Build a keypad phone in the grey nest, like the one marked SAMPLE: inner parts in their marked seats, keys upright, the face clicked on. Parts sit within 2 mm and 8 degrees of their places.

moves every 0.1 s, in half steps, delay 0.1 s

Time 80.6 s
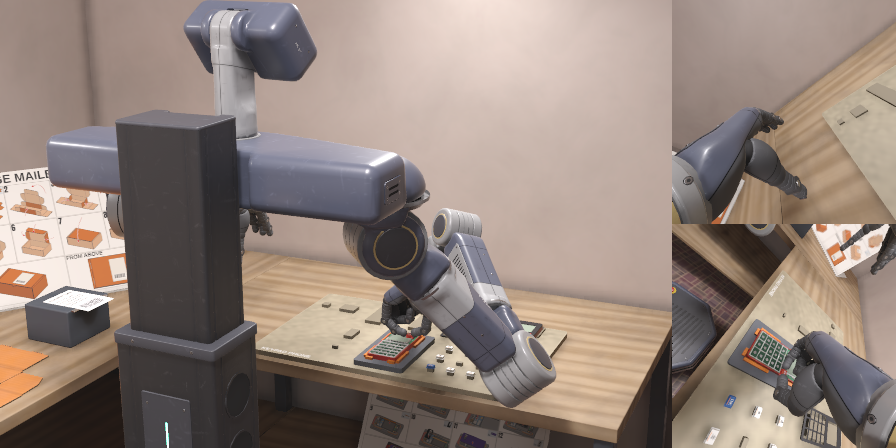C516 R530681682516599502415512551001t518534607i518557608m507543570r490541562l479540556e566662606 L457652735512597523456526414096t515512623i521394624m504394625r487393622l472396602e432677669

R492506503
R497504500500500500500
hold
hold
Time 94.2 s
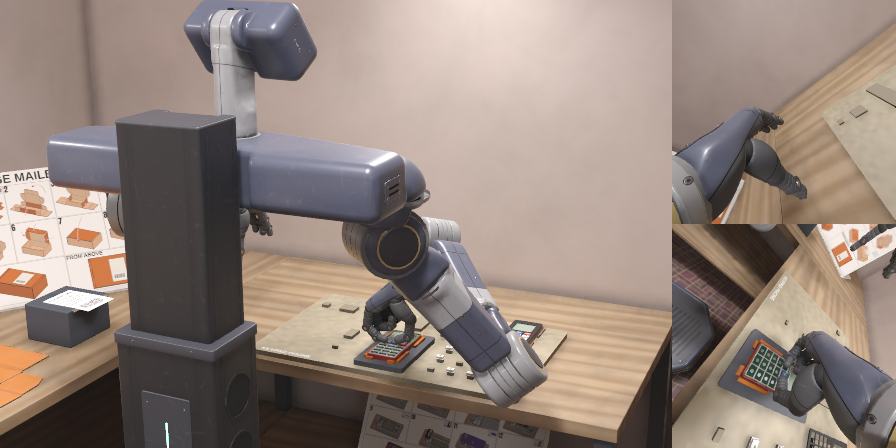C516 R524685684517599504414513550005t517532607i518561608m507544570r491541562l479540556e563664607 L457652735512597523456526414096t515512623i521394624m504394625r487393622l472396602e432677669

R499490498
R505480496i500502500
R534478489500500503500i500500499m500500501r500500502l500500502
R566482481499500508500i500499499m500500503e517490470
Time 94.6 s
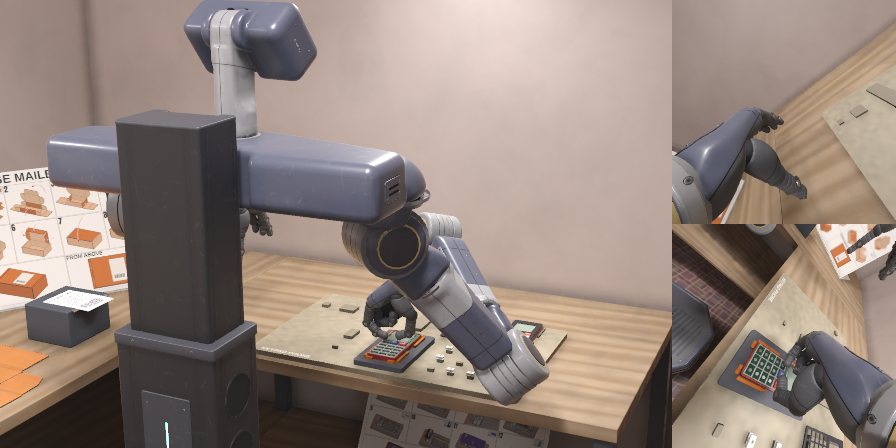C516 R527682683516599503414512550006t517532607i518563608m507544570r491541562l479540556e565663607 L457652735512597523456526414096t515512623i521394624m504394625r487393622l472396602e432677669

R591490475498500511500e518490457
R604496473498500511500t500501500m499500502r499500502l500500502
R609498472500500513500m499500502
R609498472500500513500r500500502
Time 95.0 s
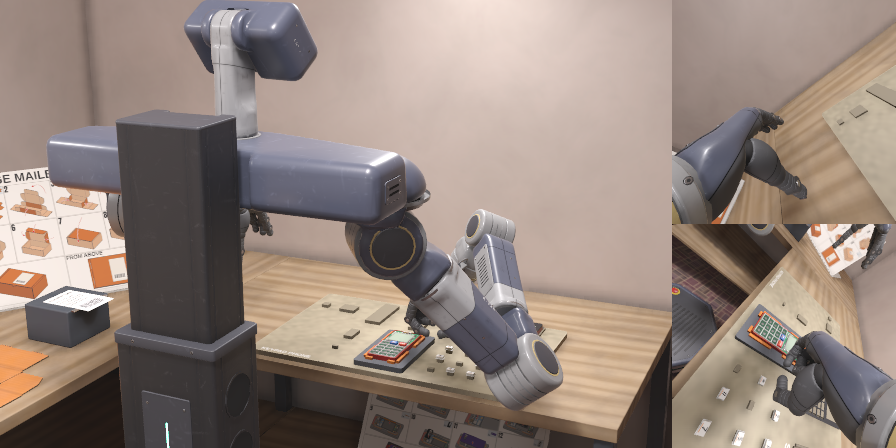C516 R549680677506600503414504550005t517532607i518562608m506544573r490540565l478539559e568661597 L457651735512597523456526414096t515512623i521394624m504394625r487393622l472396602e432677669

R606498471500500510500
R601500472499500508500
R581504478499502508500e523476491
R555506484499502506500
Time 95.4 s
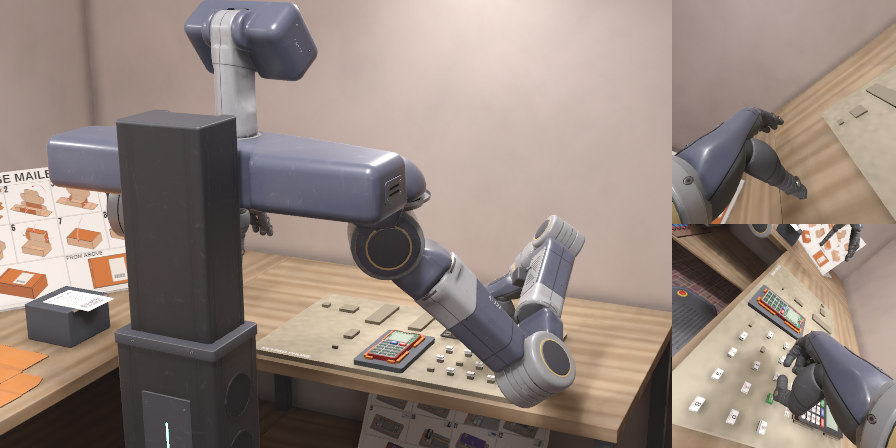C516 R570681672498600502414497551005t517533607i518562608m506544574r490541566l478539559e572657594 L457652735512597523456526414096t515512623i521394624m504394625r487393622l472396602e432677669

R530506490500500503500
R510506497
hold
R497500500499500498500
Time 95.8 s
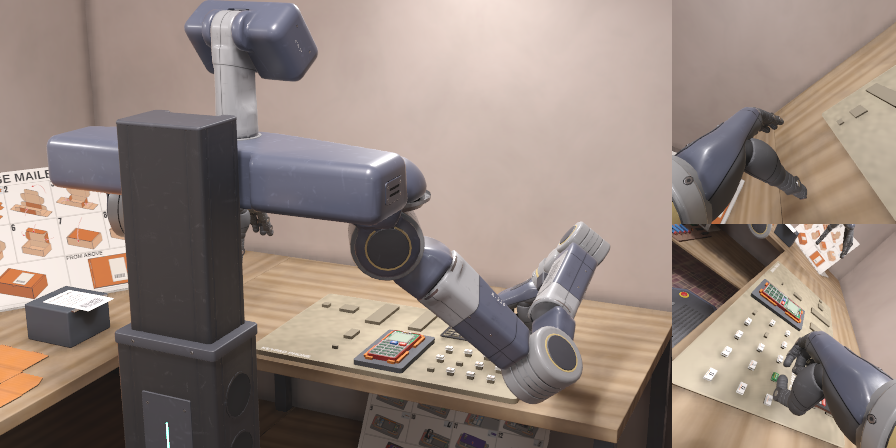C516 R574682671497600502414496551005t517533607i518562608m506544574r490541566l478539559e572656593 L457652735512597523456526414096t515512623i521394624m504394625r487393622l472396602e432677669

hold
hold
hold
R499510498
R497520500500498500500
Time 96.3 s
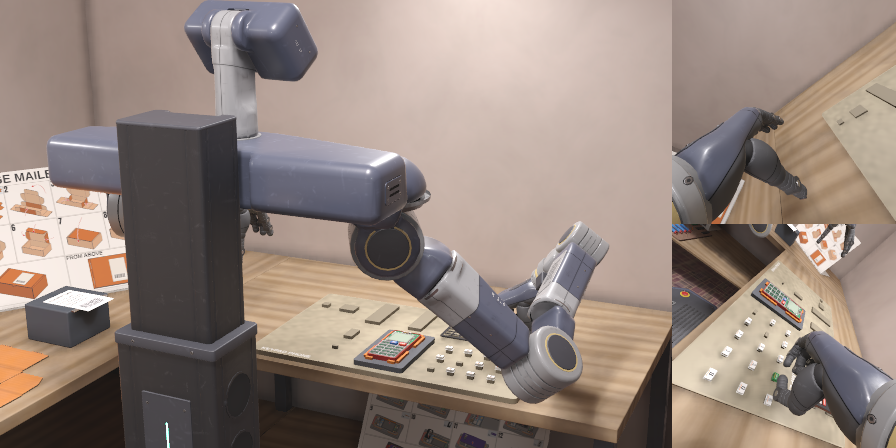C516 R574682671497600502414497551005t517533607i518562608m506544574r490541566l478539559e572656593 L457652735512597523456526414096t515512623i521394624m504394625r487393622l472396602e432677669

R497522500
R497520500
R499514498
R499508498
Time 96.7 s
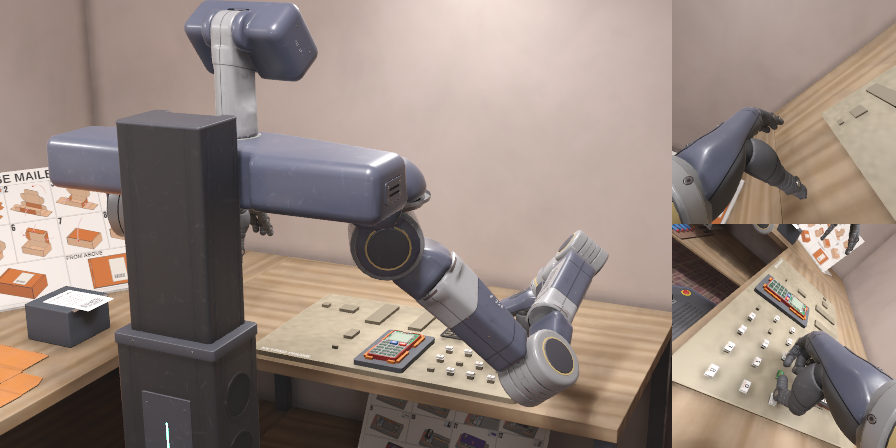C516 R574687671497600502413496550005t517533607i518562608m506544574r490541566l478539559e571658593 L457652735512597523456526414096t515512623i521394624m504394625r487393622l472396602e432677669

hold
hold
Rt500503500i500496500
Rt500504500i500495500
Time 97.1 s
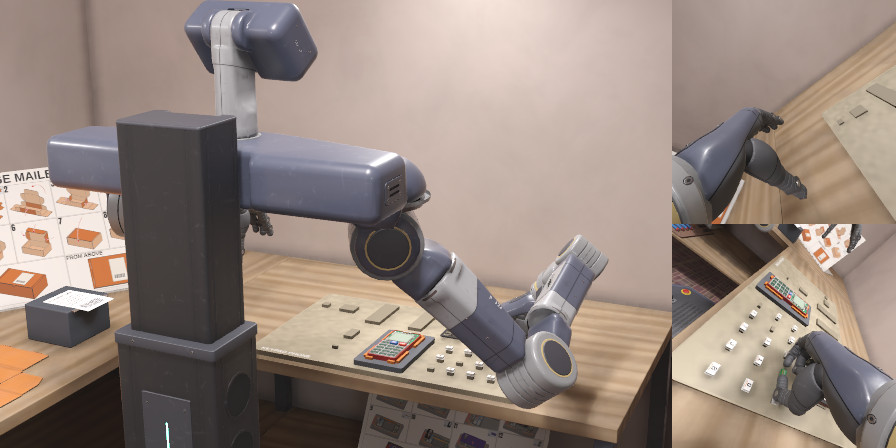C516 R574688671497600502413496550004t517533607i518562608m506544574r490541566l478539559e571658593 L457652735512597523456526414096t515512623i521394624m504394625r487393622l472396602e432677669

hold
Ri501495500
Rt500499499i500498499m500500499r500500499
Rm500500497r500500498l501500498
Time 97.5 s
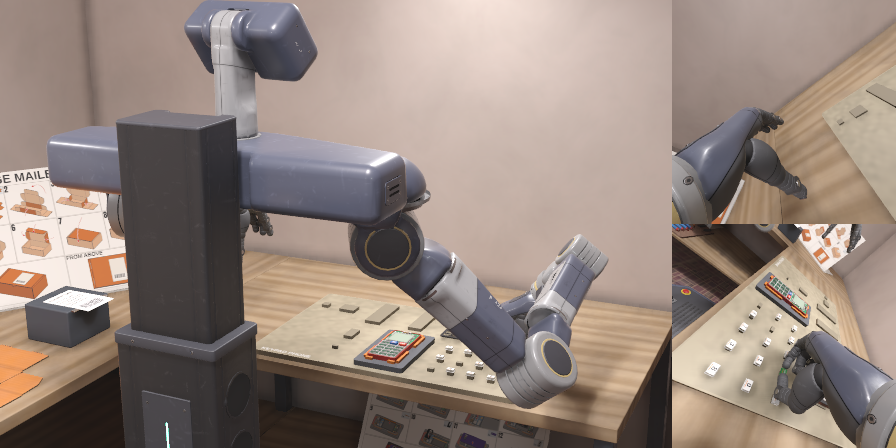C516 R574688671497600502413496550001t517535607i518558609m506544574r490541566l478539559e571658593 L457652735512597523456526414096t515512623i521394624m504394625r487393622l472396602e432677669

Rt500502498i500497498r500500497
Rm500500497l500500497
Rt501503499m500500498r500500498
Rt501502499
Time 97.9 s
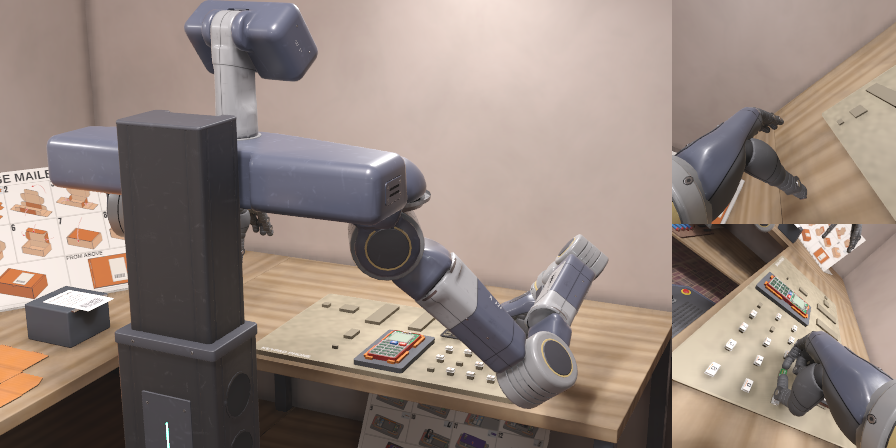C516 R574688671497600502413496550001t517534607i518558608m506544570r491540563l479540556e571658593 L457652735512597523456526414096t515512623i521394624m504394625r487393622l472396602e432677669

Rm500500499r499501499
R499498498
R499490498
R497480500
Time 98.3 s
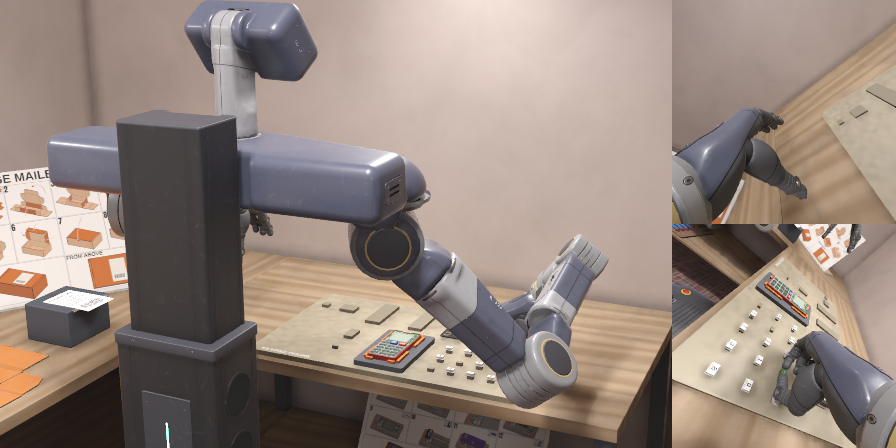C516 R574687671497600502413496550002t518534607i518557608m506544570r490541562l478540556e571658593 L457652735512597523456526414096t515512623i521394624m504394625r487393622l472396602e432677669

R485468504
R470462507500500497500
R439472515500500493500
R411486524500500490500e487512510
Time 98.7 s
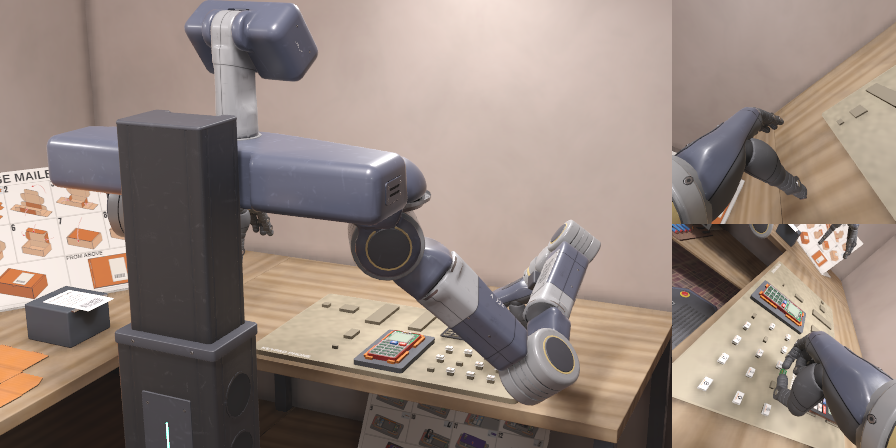C516 R567681673500600502413499550002t518534607i518557608m506544570r490541562l478540556e571658595 L457651735512597523456526414096t515512623i521394624m504394625r487393622l472396602e432677669

R396494527500502490500e486516515
R394498529502502489500e485516524
R394500529502500489500e485514531
R396500527501500492500e489508538
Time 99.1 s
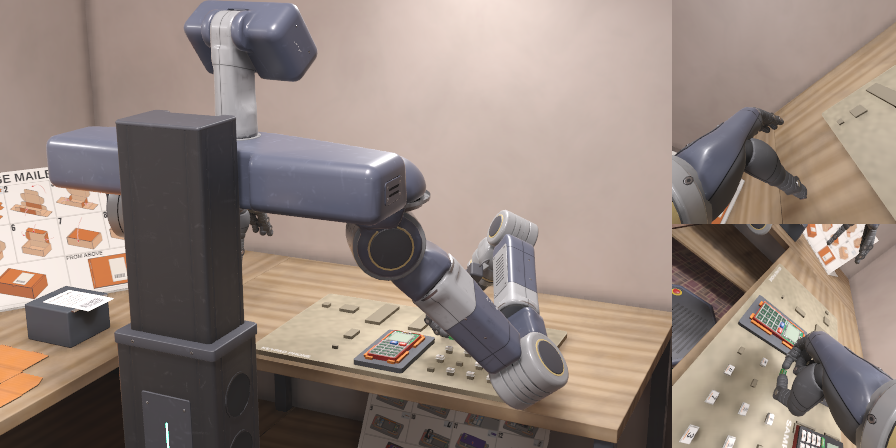C516 R545680679508600502414506551002t518534607i518557608m506544570r490541562l478540556e568661600 L457651735512597523456526414096t515512623i521394624m504394625r487393622l472396602e432677669

R397500526501500492500
R402498525501500492500
R423500520501500492500
R448504514
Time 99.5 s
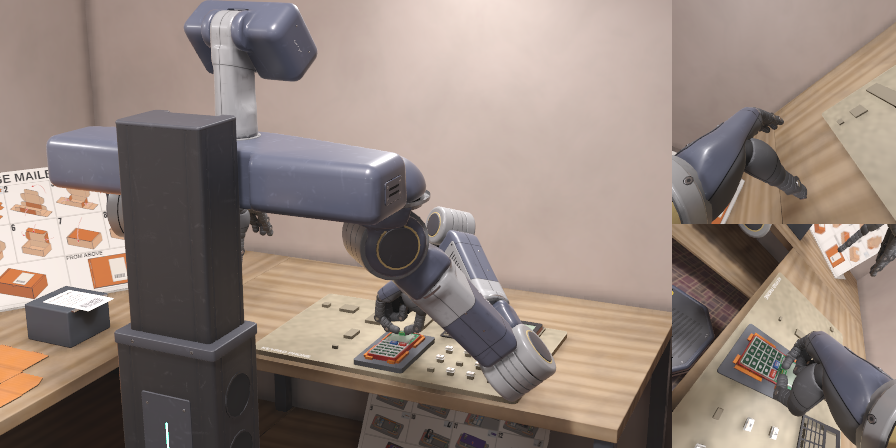C516 R525680685515599502415512551002t518534607i518557608m506544570r490541562l478540556e566661610 L457652735512597523456526414096t515512623i521394624m504394625r487393622l472396602e432677669

R472506506502500499500
R488506501
hold
R499500498
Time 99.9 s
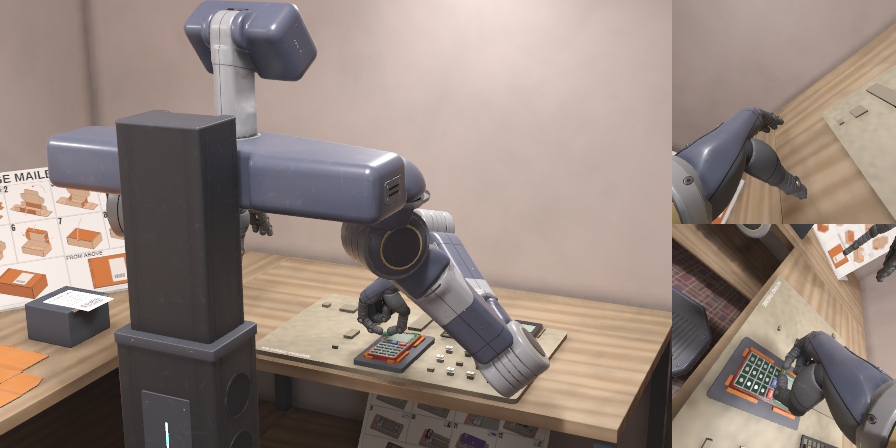C516 R521682686516599503415512551002t518534607i518557608m506544570r490541562l478540556e565662612 L457652735512597523456526414096t515512623i521394624m504394625r487393622l472396602e432677669

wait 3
R499508498493494500500
R499516498487488502500
R500514500490490503500
R500508500
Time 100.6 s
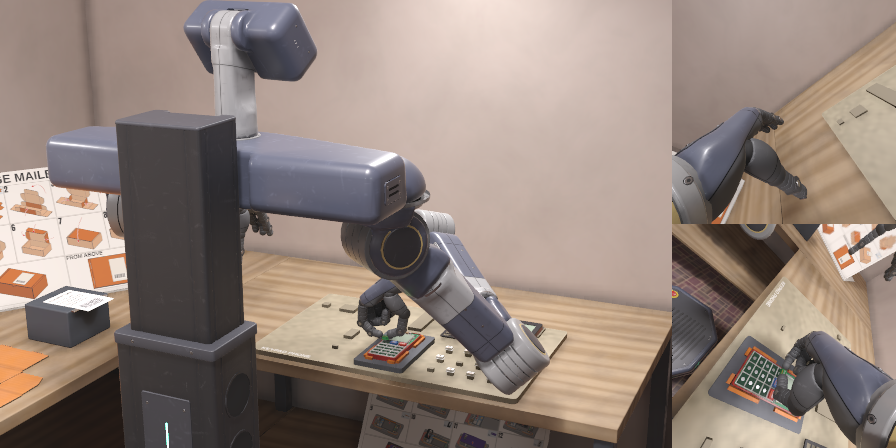C516 R521684686515599498412514545002t518534607i518557608m506544570r490541562l478540556e565661614 L457652735512597523456526414096t515512623i521394624m504394625r487393622l472396602e432677669

R495504496
R494500495t500502499
R495498496t500501500i500499500
Rt500499500i500501500
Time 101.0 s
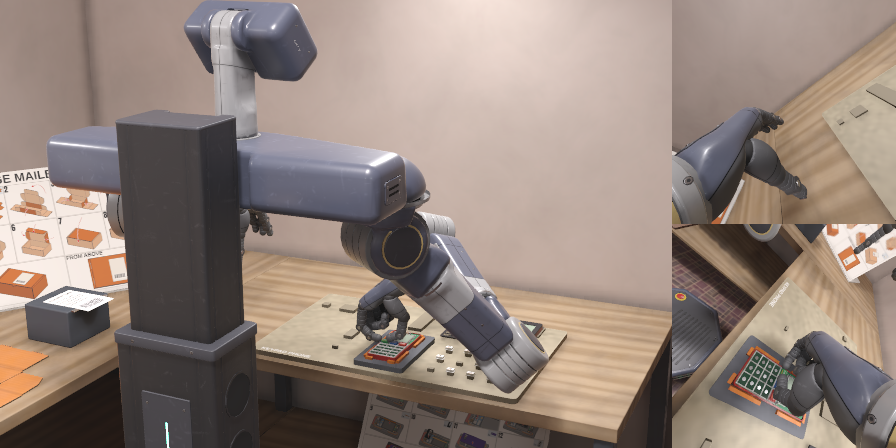C516 R520685686514599497412514545002t518534607i518557608m506544570r490541562l478540556e565661614 L457652735512597523456526414096t515512623i521394624m504394625r487393622l472396602e432677669

Rt500498500i500503500
Rt500497500
Rt500499500i499503500m500500501r500500501l500500501
Rt500501500m500500502r500500502l500500502
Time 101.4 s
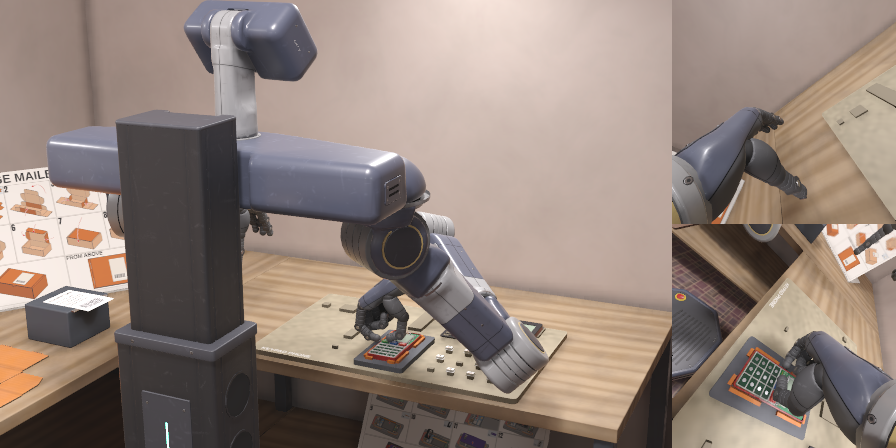C516 R520685686514599497412514545005t518531607i518560608m506544570r490541562l478540556e565661614 L457652735512597523456526414096t515512623i521394624m504394625r487393622l472396602e432677669

hold
Rm500500502r500500502l501500502
Rm500500502
Rm500500502
Rm500500502r500499501l500500501
R500490497
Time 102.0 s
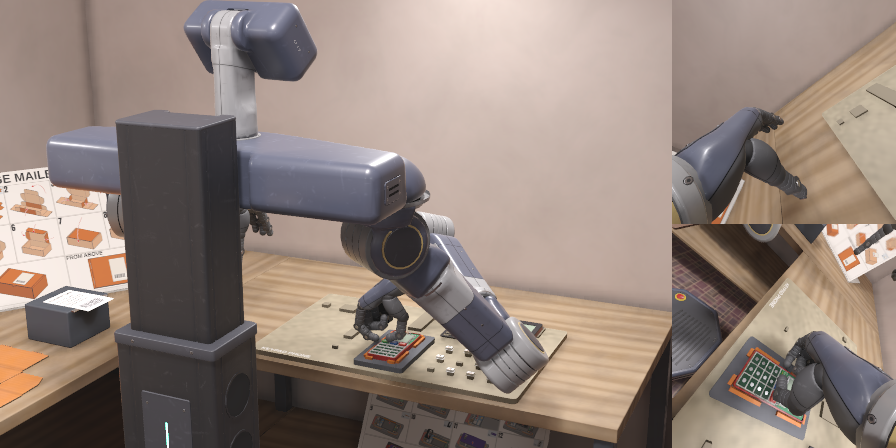C516 R520685686514599497412514545004t518533607i518561608m506543573r490541565l479539559e565661614 L457652735512597523456526414096t515512623i521394624m504394625r487393622l472396602e432677669

R504482495r500499501
R520478483501500502500
R542480466502502506500e512500459
R562488449503504508500
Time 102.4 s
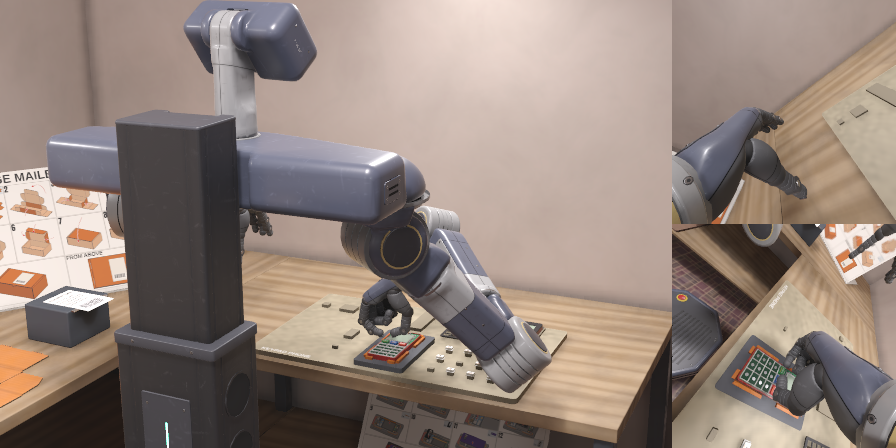C516 R525681682512599498412512545004t518533607i518561608m506543574r490540566l478539560e567661610 L457652735512597523456526414096t515512623i521394624m504394625r487393622l472396602e432677669

R575496437503504508500
R578498434502502509500
R580498436502502509500
R580500436502504509500e488504434
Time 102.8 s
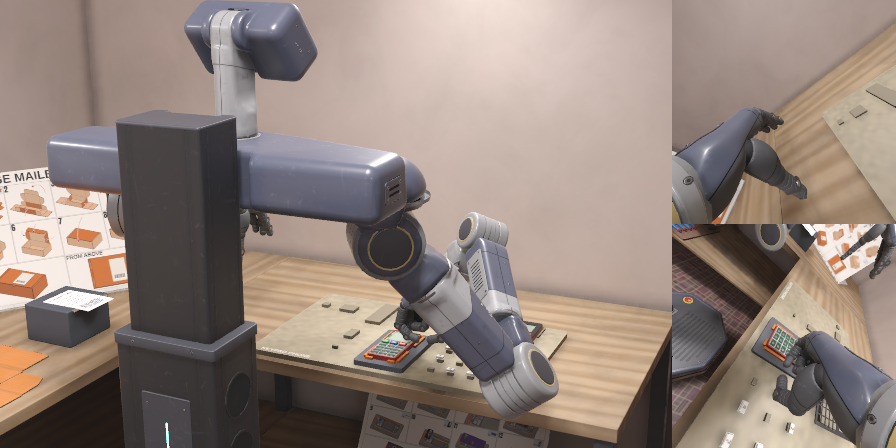C516 R542680668506600500412505548004t518533607i518561608m506543574r490540566l478539560e564665593 L457652735512597523456526414096t515512623i521394624m504394625r487393622l472396602e432677669

R580500436502504509500e500488433
R578500437500502507500e511476434
R573500441500502507500e518466437
R555502454502502506500e513474453
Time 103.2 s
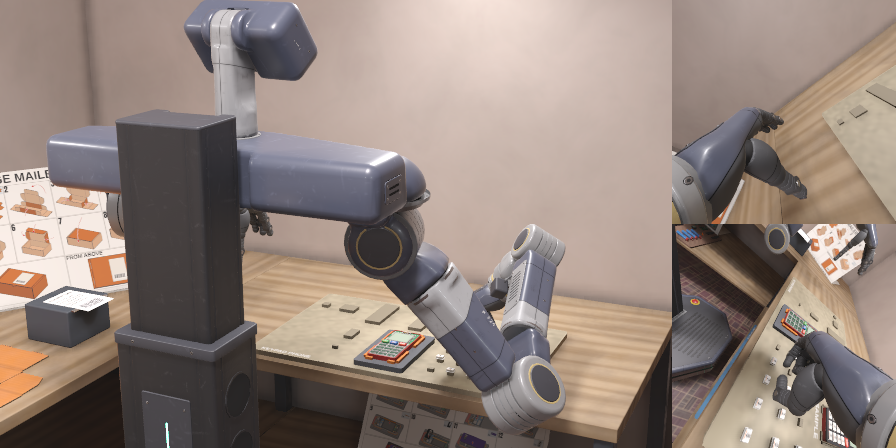C516 R559680655499600502413498550004t518533607i518561608m506543574r490540566l478539560e565660578 L457652735512597523456526414096t515512623i521394624m504394625r487393622l472396602e432677669

R536506471501502504500e503488473
R516508485e498498491
R505506494
R500502497
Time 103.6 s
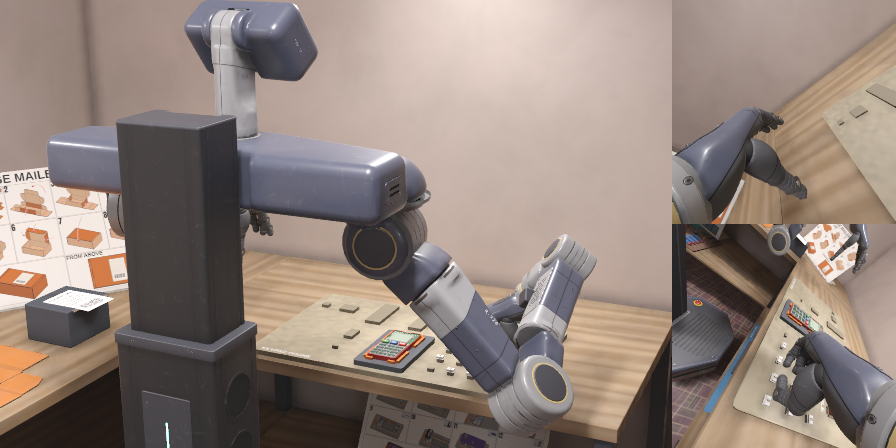C516 R564682651497600502414496550004t518533607i518561608m506543574r490540566l478539560e565659574 L457652735512597523456526414096t515512623i521394624m504394625r487393622l472396602e432677669

hold
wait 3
R497510500
R497520500
R499524498
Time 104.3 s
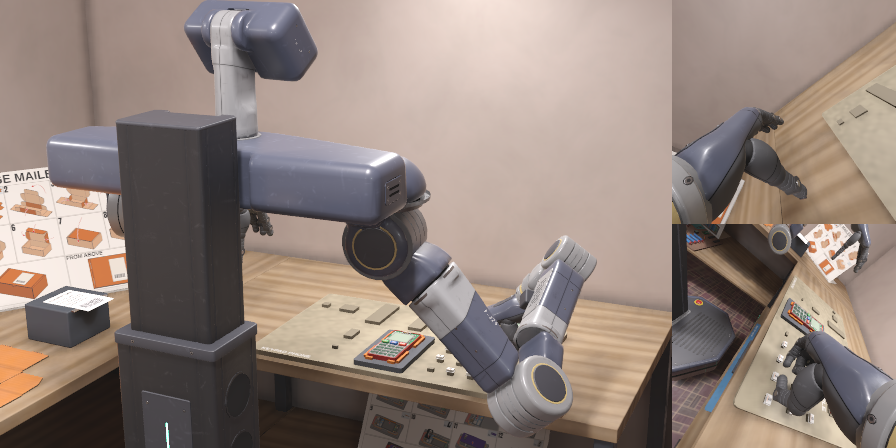C516 R564684651497600502414496550004t518533607i518561608m506543574r490540566l478539560e564660574 L457652735512597523456526414096t515512623i521394624m504394625r487393622l472396602e432677669

R499522498
R499514498
R497506500
R497502500
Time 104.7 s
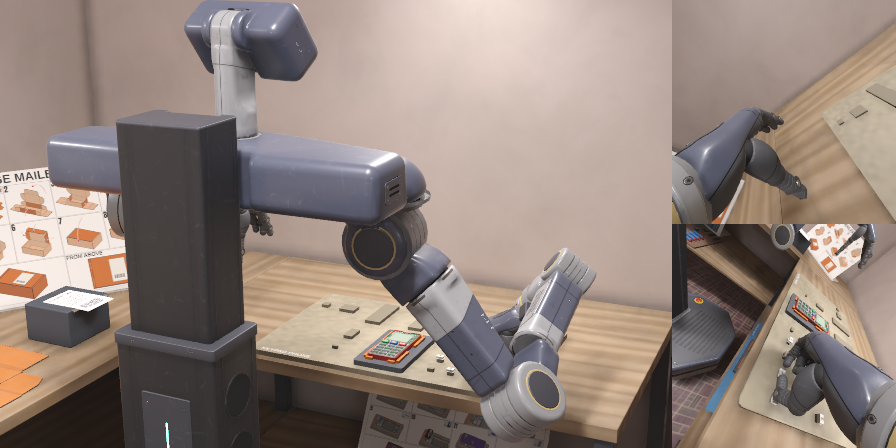C516 R564688651497600502414496551004t518533607i518561608m506543574r490540566l478539560e562661574 L457652735512597523456526414096t515512623i521394624m504394625r487393622l472396602e432677669

hold
hold
Rt500505500i501495500
hold
Ri501495500
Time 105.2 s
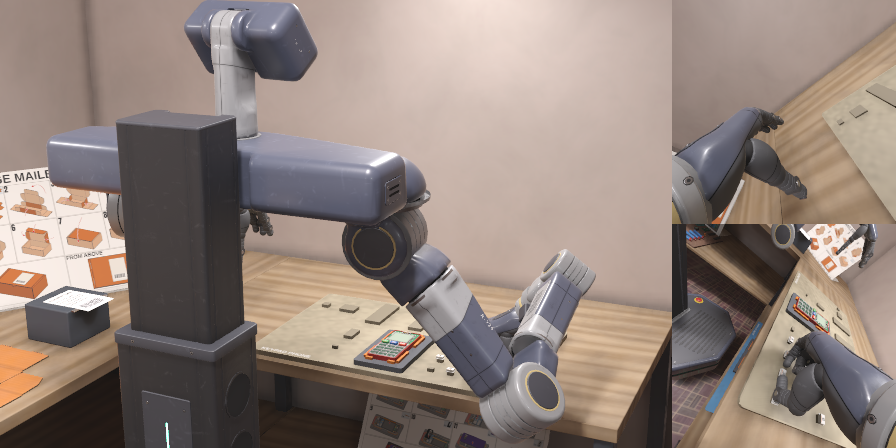C516 R564688651497600502414496550001t518535607i518559608m506543574r490540566l478539560e562662574 L457652735512597523456526414096t515512623i521394624m504394625r487393622l472396602e432677669

Rt500499499i500498499
R499500498t500500498i500497498m500500498r500500498l501500499
Rm500500497r500500497l501500498
Rt500502499
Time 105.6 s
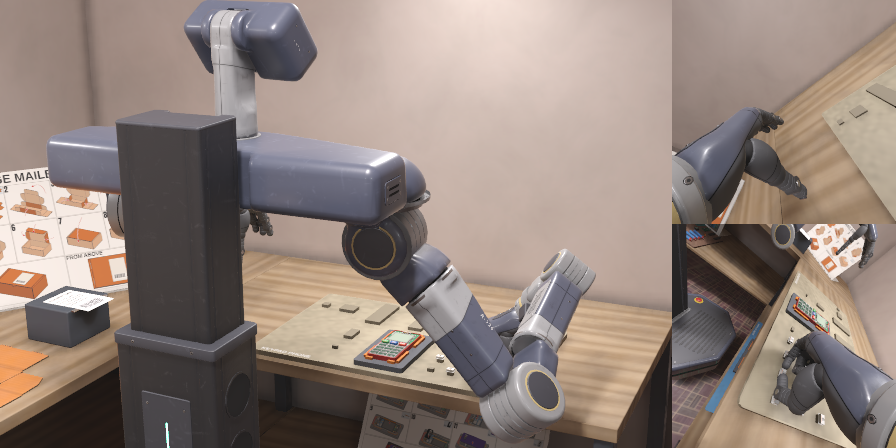C516 R564688651497600502414496550001t518534606i518558608m506544573r490540565l479539559e562662574 L457652735512597523456526414096t515512623i521394624m504394625r487393622l472396602e432677669

Rm500500498r500501498l500500498
Rm500500498r500501498l500500498
hold
hold
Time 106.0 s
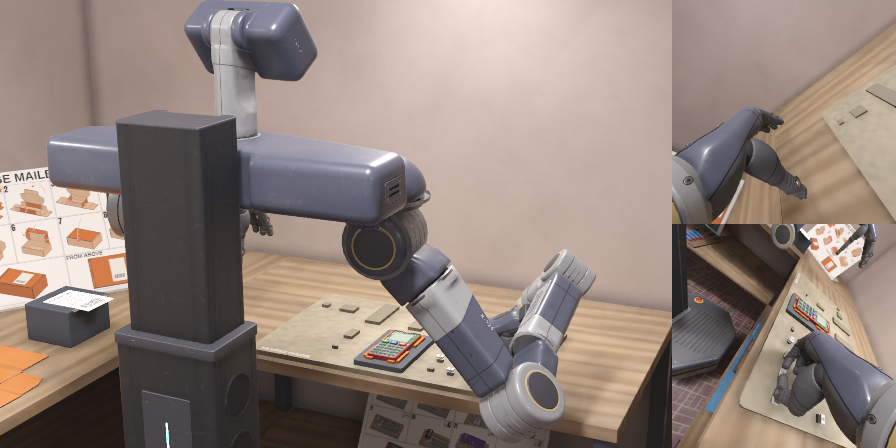C516 R564688651497600502414496550001t518534606i518558608m506544570r490541562l479540556e562662574 L457652735512597523456526414096t515512623i521394624m504394625r487393622l472396602e432677669

R499490498
R496480501
R486468508500500497500
R471460519499500496500
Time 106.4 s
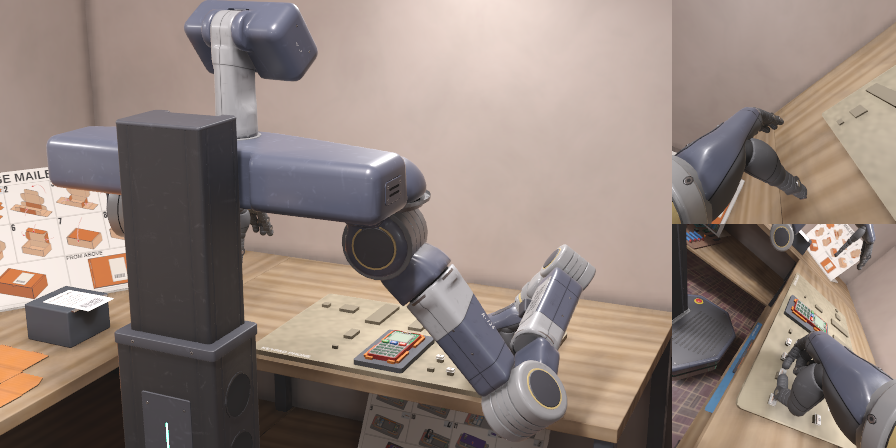C516 R563684652498600502414497550001t518534606i518558608m506544569r490541562l479539556e563661574 L457652735512597523456526414096t515512623i521394624m504394625r487393622l472396602e432677669

R445470540500500493500
R421488558502500489500e514500542
R410498567502502486500e515500551
R408498568502502486500
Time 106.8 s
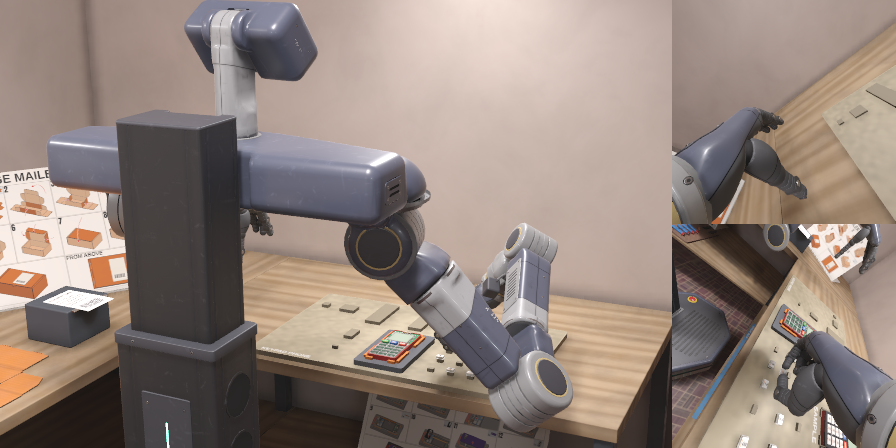C516 R548680663506600502414504551001t518534606i518558608m506544569r490541562l479539556e567660583 L457652735512597523456526414096t515512623i521394624m504394625r487393622l472396602e432677669

R409498565500500487500
R415500563502500489500
R431502551503500490500
R451504534501500492500
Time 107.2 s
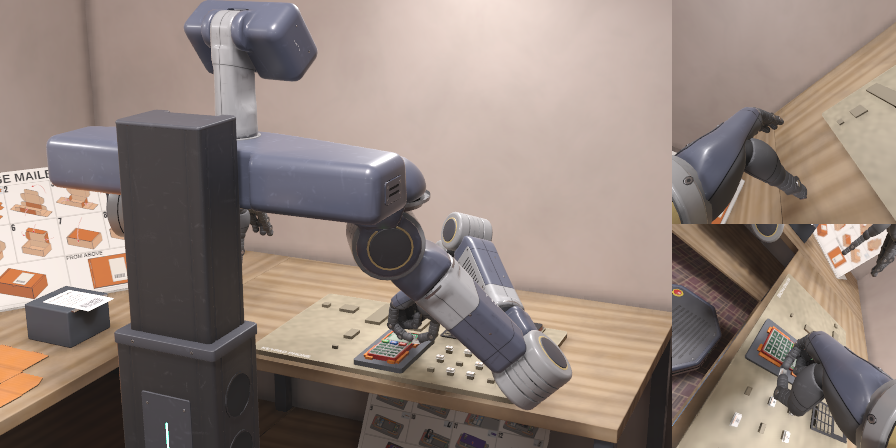C516 R531680677514599502415511551001t518534606i518558608m506544569r490541562l479539556e570659600 L457652735512597523456526414096t515512623i521394624m504394625r487393622l472396602e432677669

R471506519
R488506507
hold
R500500500
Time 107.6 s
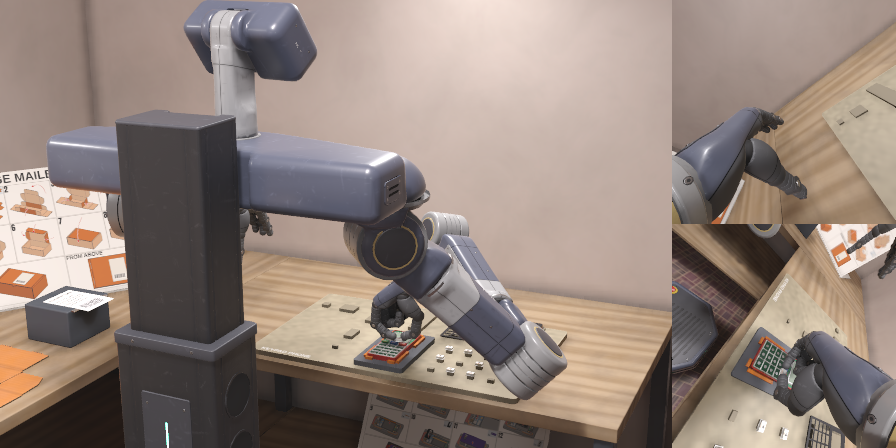C516 R527682680516599502415513551001t518534606i518558608m506544569r490541562l479539556e569659604 L457652735512597523456526414096t515512623i521394624m504394625r487393622l472396602e432677669

hold
hold
hold
R499508498497500502500
R499516498494500502500
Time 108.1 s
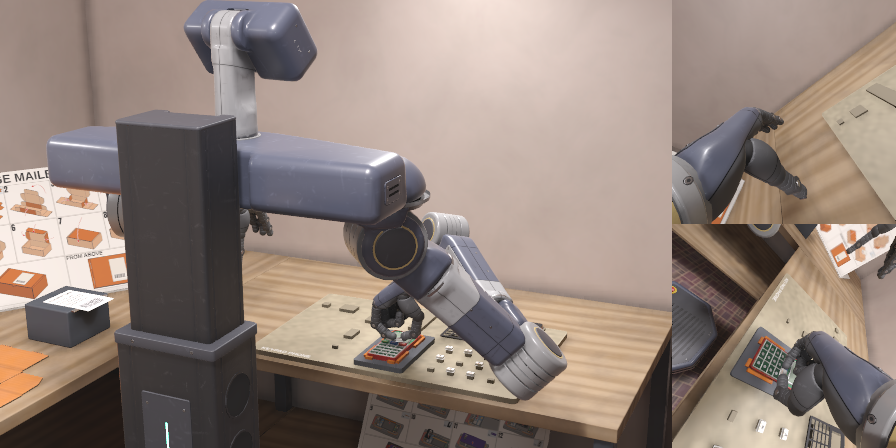C516 R527682680516599502415513551001t518534606i518558608m506544569r490541562l479539556e569659604 L457652735512597523456526414096t515512623i521394624m504394625r487393622l472396602e432677669

R499514498496500501500
R499508498498500501500
R498504497
R495502496
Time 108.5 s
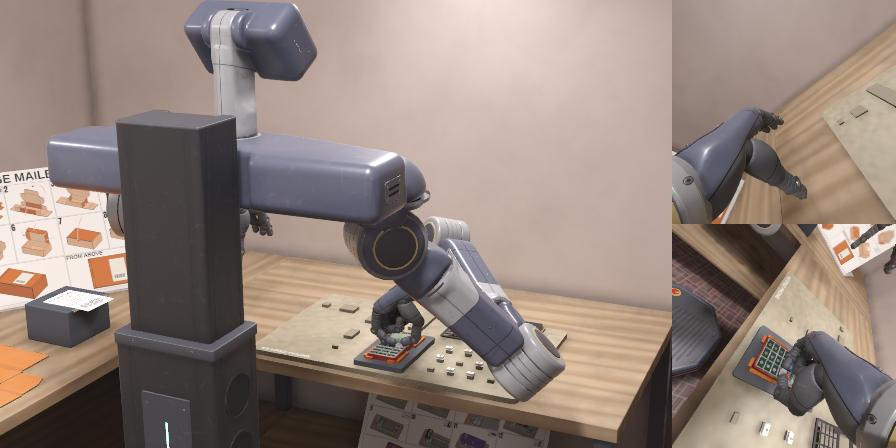C516 R527685680515599499415513551001t518534606i518558608m506544569r490541562l479539556e569660604 L457652735512597523456526414096t515512623i521394624m504394625r487393622l472396602e432677669

R495500496t500501500i500499500
Rt500499500i500501500
Rt500498500i499503500
Rt500498500
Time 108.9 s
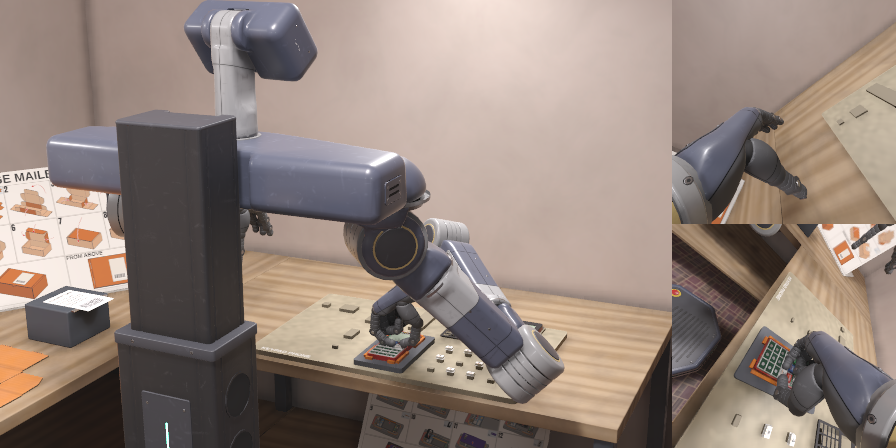C516 R526685679515599499415513551002t517533607i518558608m506544569r490541562l479539556e568660603 L457652735512597523456526414096t515512623i521394624m504394625r487393622l472396602e432677669

Rt500499500i500502500
Ri500501500
hold
hold
R499490498
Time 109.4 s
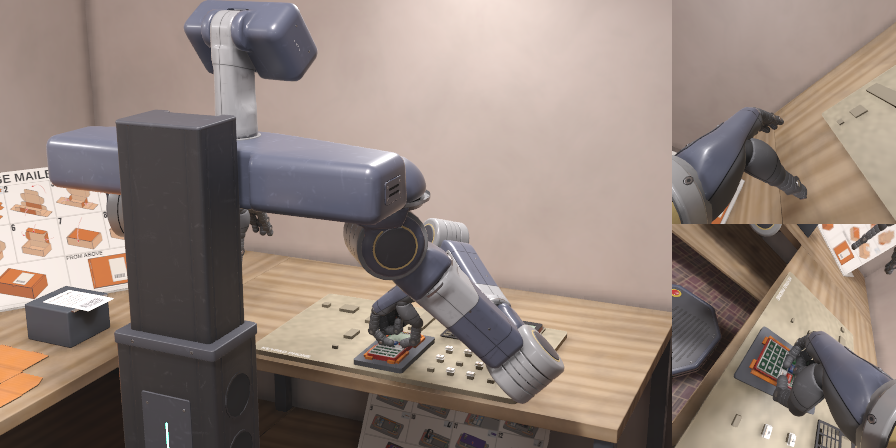C516 R526685679515599499415513551004t517532607i518560608m506544569r490541562l479539556e568660603 L457652735512597523456526414096t515512623i521394624m504394625r487393622l472396602e432677669

R503482500
R524478499501500504500i499501500m500500502r500500502l500500501e515484496
R549480499502500509500i500501500l500500502
R576486498501500512500m500499503r500500502
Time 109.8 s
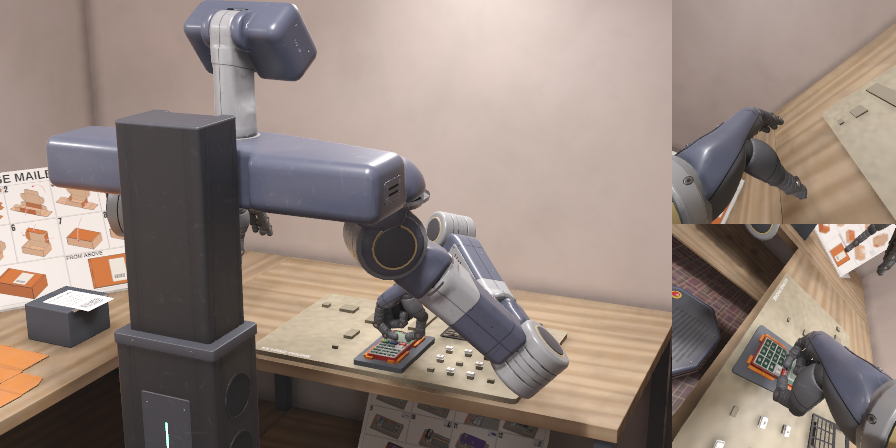C516 R532681679512599500414510551005t517532607i518561608m506543571r490541563l478539557e571658602 L457652735512597523456526414096t515512623i521394624m504394625r487393622l472396602e432677669

R592494497502500513500m500500502r500500502l500500502
R596500499504500515500m500500502r500500502
R589502499504500515500m500501502
R566502498501500512500l501500501
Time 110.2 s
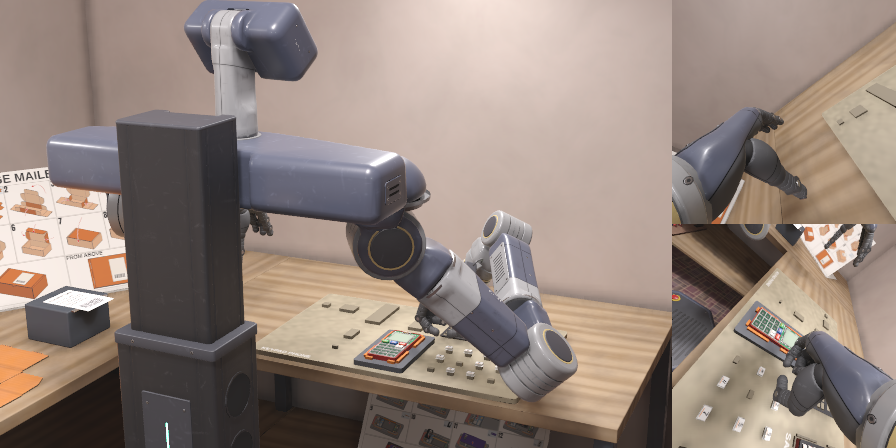C516 R551681679500600502414499551005t517532607i518562608m506543573r490541565l478539559e572657597 L457652735512597523456526414096t515512623i521394624m504394625r487393622l472396602e432677669

R543504498500500507500
R522506499
R507504500
R500502500
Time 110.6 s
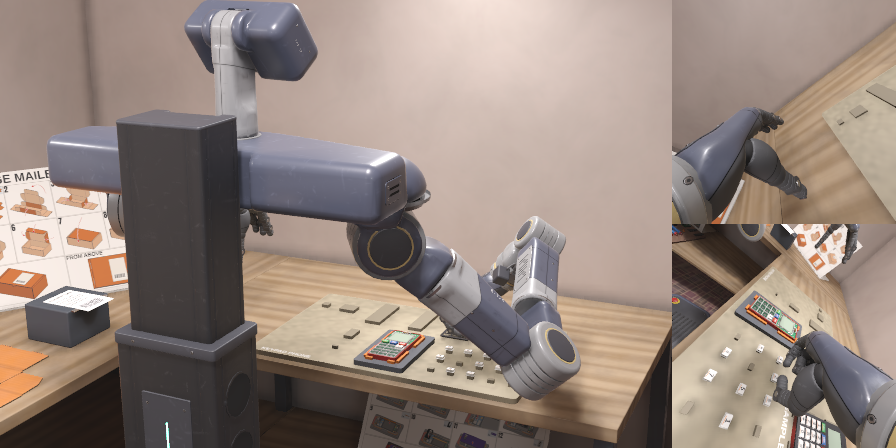C516 R558682679497600502414496551005t517532607i518562608m506544574r490541566l479539559e573656597 L457652735512597523456526414096t515512623i521394624m504394625r487393622l472396602e432677669

hold
R499500498
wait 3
R497510500
R499520498e498502497
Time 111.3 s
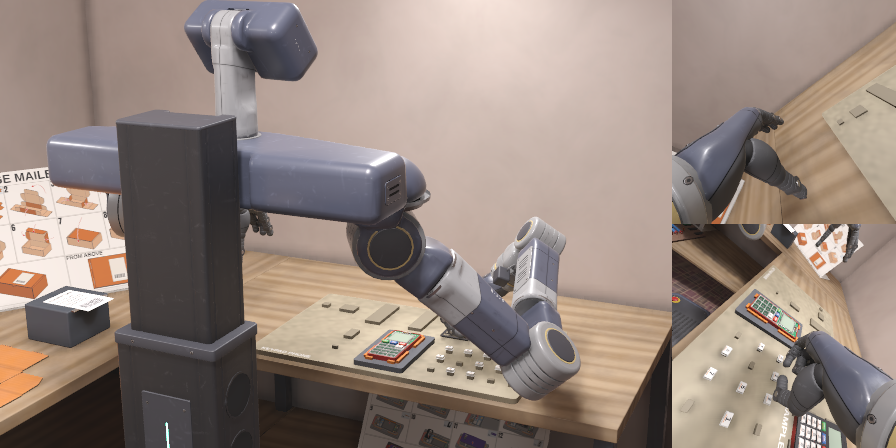C516 R558682679497600502414496551005t517532607i518562608m506544574r490541566l479539559e572656597 L457652735512597523456526414096t515512623i521394624m504394625r487393622l472396602e432677669

R498522497
R498520497
R499516498
R500508500
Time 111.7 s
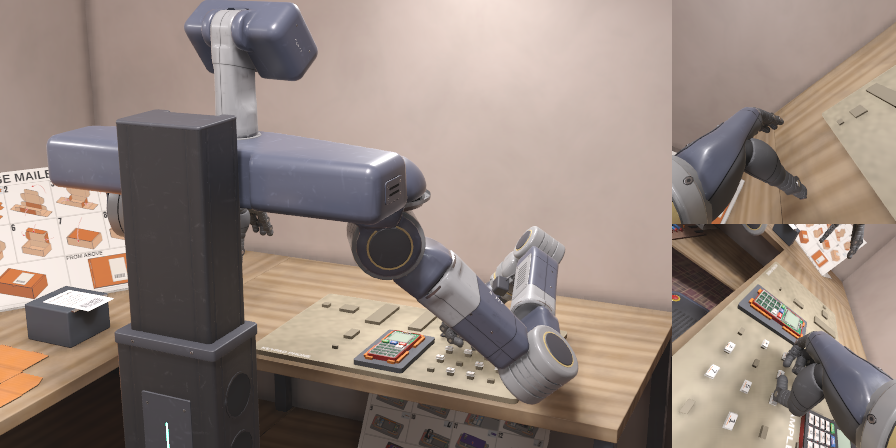C516 R558687679497600502414496550005t517532607i518562608m506544574r490541566l479539559e571658596 L457652735512597523456526414096t515512623i521394624m504394625r487393622l472396602e432677669

hold
hold
Rt500504500i500496500
Rt500505500i500495500
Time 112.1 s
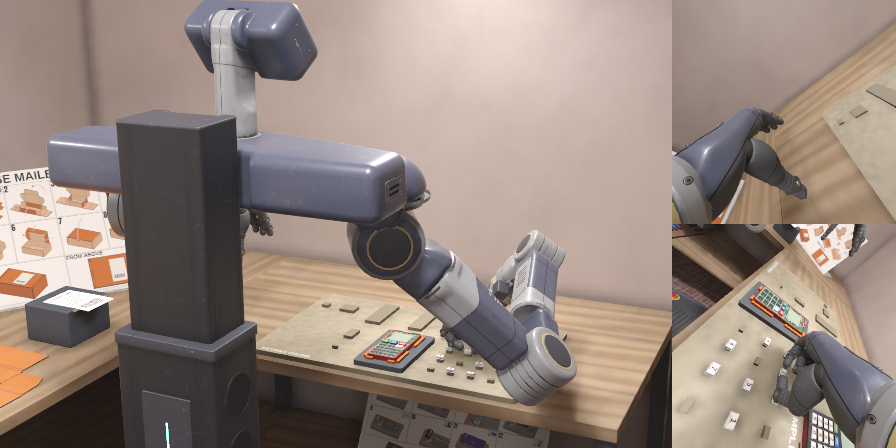C516 R558688679497600502414496551004t517533607i518561608m506544574r490541566l479539559e571658596 L457652735512597523456526414096t515512623i521394624m504394625r487393622l472396602e432677669

Ri500495500
Rt500501500
Rt501500498i501498498m500500499l500500499
R499500498m500500497r500500498l500500498
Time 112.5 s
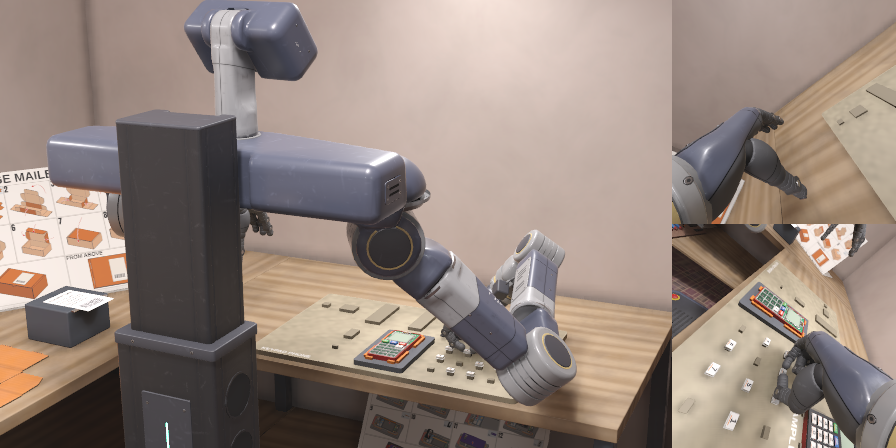C516 R558688679497600502414496551001t517535607i518558609m506544574r490541566l479539559e571658596 L457652735512597523456526414096t515512623i521394624m504394625r487393622l472396602e432677669

Rt501502498i501497498r500500497l500500497
Rt500502499m500500497
hold
hold
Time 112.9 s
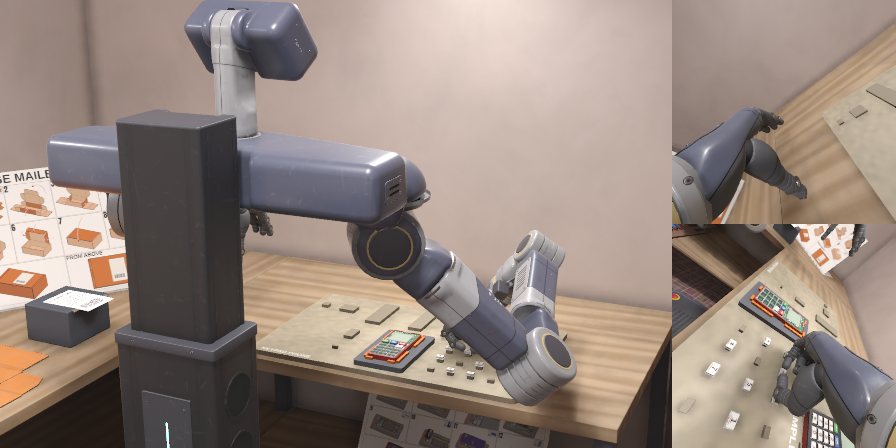C516 R558688679497600502414496551001t518534606i519558608m507544570r490541563l479539557e571658596 L457652735512597523456526414096t515512623i521394624m504394625r487393622l472396602e432677669

R499490498
R496480498
R483466500500500497500
R464460502501500494500
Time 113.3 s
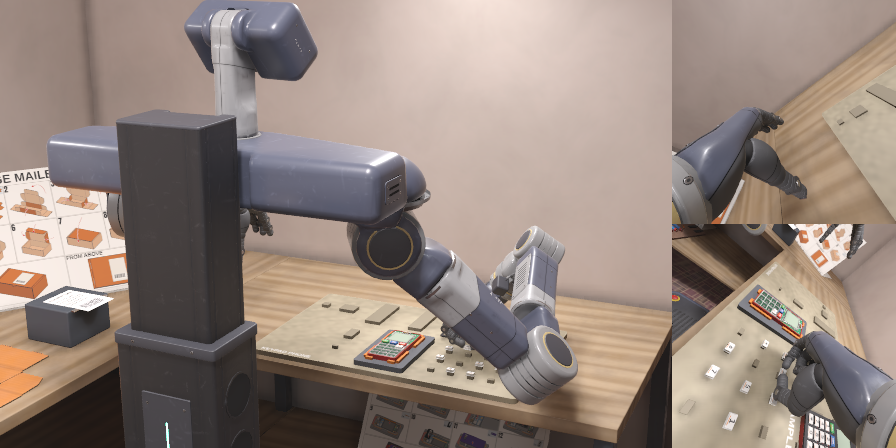C516 R556684679498600502414497551001t518534606i519558608m507544570r490541563l479539556e572657596 L457652735512597523456526414096t515512623i521394624m504394625r487393622l472396602e432677669

R430472502499500488500
R399488505498500484500e496504518
R388496506500500483500e495506526
R392500505502500483500e493506535
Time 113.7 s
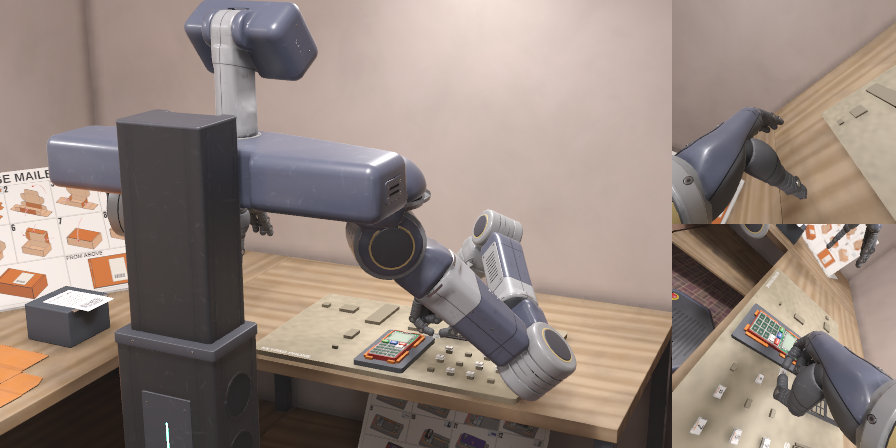C516 R538680681509600502414507551001t518534606i519558608m507544570r490541563l479539556e571657600 L457652735512597523456526414096t515512623i521394624m504394625r487393622l472396602e432677669

R414502504502502486500e493504535
R438502504501502492500e494502529
R466504501
R484506499
